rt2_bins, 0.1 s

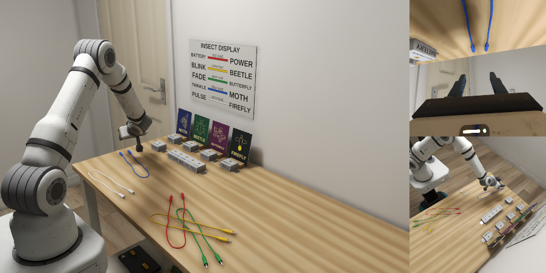R 585 444 917, 21 81 -54, -97 25 0, 55. Base. Camera -136 -766 1465, 65 66 -37, 71 -71 -1

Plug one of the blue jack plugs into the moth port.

0 129 129 126 128 128 128 192 128 128 128
